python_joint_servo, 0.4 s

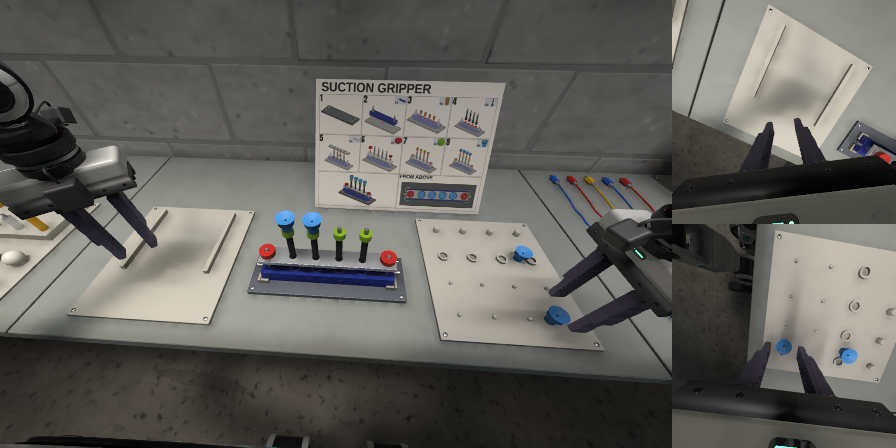R joints 97 84 -95 124 -88 91 -50, 344 -370 54, 0 0 -100, 100 0 0, 48. L joints 103 76 -94 112 96 -97 -109, 396 377 99, 0 0 -100, 57 -82 0, 38. Torso joints 334. Base. Head 3 47. Camera 149 5 444, 68 4 -74, 6 -100 0
right.servo_j([1.694, 1.469, -1.658, 2.167, -1.542, 1.593, -0.869])
right.gripper.move(0.048)
left.servo_j([1.790, 1.320, -1.635, 1.948, 1.676, -1.689, -1.900])
left.gripper.move(0.038)
torso.move(0.334)
base.move(0.000, 0.000, 0.000)
head.move(0.059, 0.826)

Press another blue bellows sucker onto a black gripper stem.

right.servo_j([1.622, 1.467, -1.698, 2.165, -1.609, 1.506, -0.867])
